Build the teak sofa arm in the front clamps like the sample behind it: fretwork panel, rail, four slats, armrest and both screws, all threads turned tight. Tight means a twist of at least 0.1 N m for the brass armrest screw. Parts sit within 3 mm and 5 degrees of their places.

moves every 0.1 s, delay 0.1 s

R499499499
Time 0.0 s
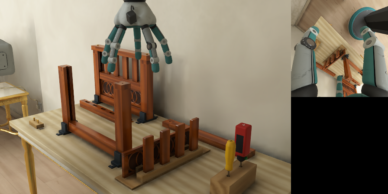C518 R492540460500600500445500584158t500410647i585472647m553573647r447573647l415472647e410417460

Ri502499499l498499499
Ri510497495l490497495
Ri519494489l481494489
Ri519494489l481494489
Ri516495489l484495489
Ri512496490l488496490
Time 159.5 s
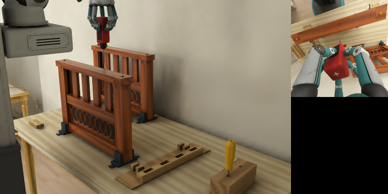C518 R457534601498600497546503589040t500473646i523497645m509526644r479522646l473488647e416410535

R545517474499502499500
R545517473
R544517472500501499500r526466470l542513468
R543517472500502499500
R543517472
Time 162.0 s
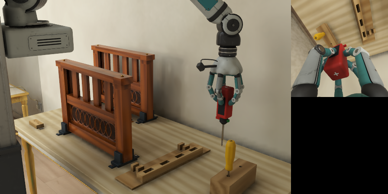C518 R569588516499600495559505581040t500473646i523497645m508526644r478521646l473487647e488468517

R524516476
R515513485500500499500
R508510493
R502505498
hold
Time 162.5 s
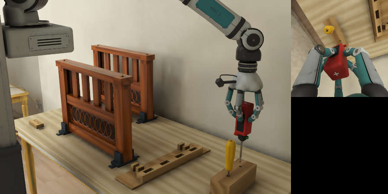C518 R579597507499600495559505580040t500473646i523497645m508526644r478521646l473487647e492483513

hold
hold
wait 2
R498497501
R498496502
hold
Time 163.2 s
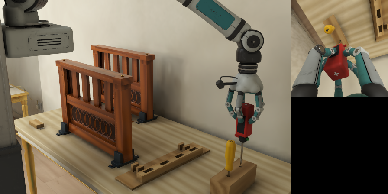C518 R579597507499600495559504580040t500473646i523497645m508526644r478521646l473487647e492482514

hold
R498498500
hold
R498500500500499500500
R498503500500497500500
R498505500500497500500
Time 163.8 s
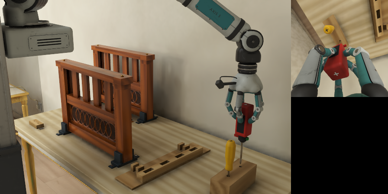C518 R579598507499600495558505582040t500473646i523497645m508526644r478521646l473487647e492483514

R499506500500498500500
R499506500
R499505500
R498503500
hold
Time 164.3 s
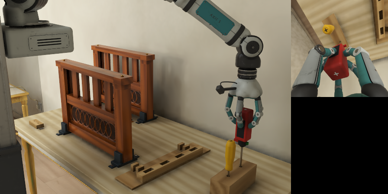C518 R579602507499600495556505583040t500473646i523497645m508526644r478521646l473487647e492486513

Ri465511472m484463472
hold
hold
R499504501
R499513501
R498519501
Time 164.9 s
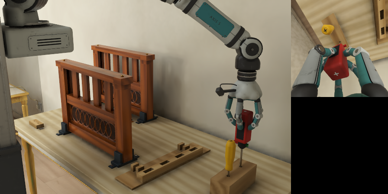C518 R579605507499600495556504583040t500473646i523497645m508526644r478521646l473487646e493489514

R498521500
R498519500
R498515500
R498507500
R498501500
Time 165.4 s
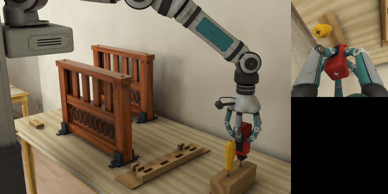C518 R579615507499600495556504583040t500473646i523497645m508526644r478521646l473487646e493498514

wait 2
R498498501t500522489i477507486m488476486r517477485l529509484
Rt500504498i495501498m498495498r503495498l506502498
Rt500499500i501500500m500501500r500500501l500500501
R499497500r501500500l501500500
Rt500500499m501500500r501500500l501500500
Rt500500499i500500499r500500499l501500499
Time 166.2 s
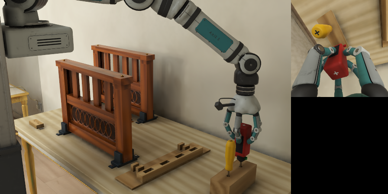C518 R579615507499600495556505583046t500471647i525496645m509529645r476523647l470487648e493498514

Rt500497500i503499500m503502500r498502499l497499499
Rt500491499i510495500m508505500r497508499l493500498
Rt500488500i514492501m514508501r496513500l489500499
Rt500488500i515492501m514508501r496513501l489499500
R498497500t500499500i504496501m506500501r501503500l498501500
R498487500t500499500i502498500m504500500r501502500l499500500
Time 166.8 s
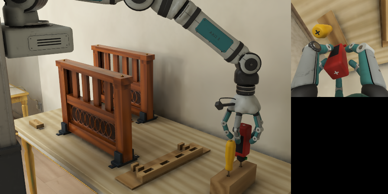C518 R579615507499600495556505583070t500458646i539489646m523536646r473535646l460486646e493498514

R499475500t500497500i503498500m503501500r499503500l497500500
R499462501t500492500i508497500m506506500r496507500l493498500
R498453501t500490500i510496500m507508500r494509500l490497500
R498452500t500489500i511496500m507510500r493510500l489497500
R498458500t500490500i511496500m507509500r494509500l489497500
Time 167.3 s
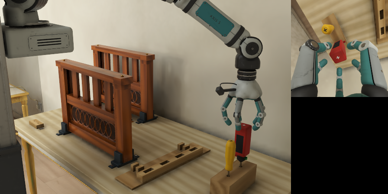C518 R579597507500600495556504583084t500451646i546485646m529540646r470541646l453485647e491480514

R498468500t500493500m504506500r496505500l493498500
R499478500t500496500r499502500
R499489500
Rr501499500
hold
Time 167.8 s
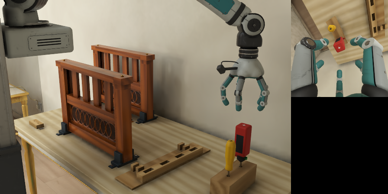C518 R579585507499600495556505583100t500442647i555482646m534547646r465548646l445482647e490473514

hold
hold
hold
hold
hold
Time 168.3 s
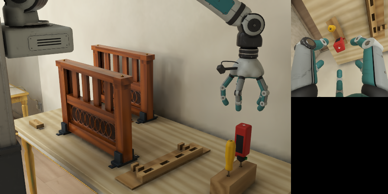C518 R579585507499600495556505583100t500442647i555482646m534547646r466547646l445482647e490473514

hold
hold
hold
hold
hold
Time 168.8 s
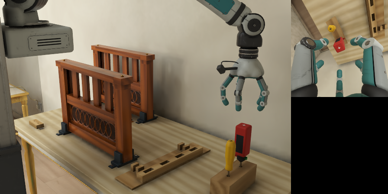C518 R579585507499600495556505583100t500442647i555482646m534547646r466547646l445482647e490473514

done
